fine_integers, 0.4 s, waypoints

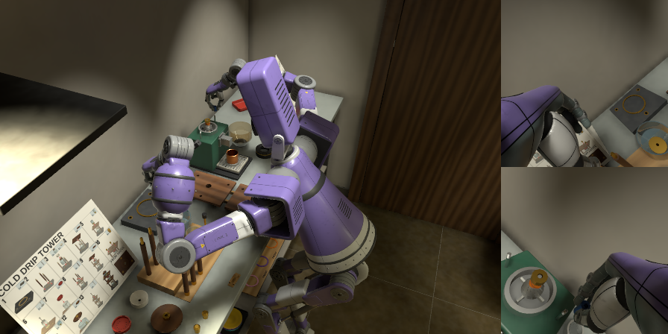R 575 -423 249, 0 0 -100, 98 21 0, 5, tips 15 37 124, 24 56 125, 5 58 125, -10 43 56. L 418 251 384, 0 0 -100, -99 15 0, 43, tips 15 -18 124, 24 -75 126, 6 -76 125, -10 -40 66. Base. Camera -245 1096 1313, 30 -71 -64, -92 -40 1
57530,-42255,24863,19705,24404,-8,531,1486,3653,12399,2377,5564,12549,545,5805,12475,-986,4304,5583,41815,25065,38437,-20493,23802,-63,4268,1457,-1770,12404,2363,-7515,12560,608,-7562,12511,-987,-4016,6618,0,0,0

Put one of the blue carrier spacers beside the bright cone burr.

57352,-40967,23768,19248,24842,69,0,1741,5456,11666,2121,4563,12144,528,4976,12090,-984,4307,5575,41790,25030,38365,-20464,23791,-41,4213,1468,-1862,12405,2359,-7453,12556,606,-7564,12508,-985,-4015,6626,-55,-70,0
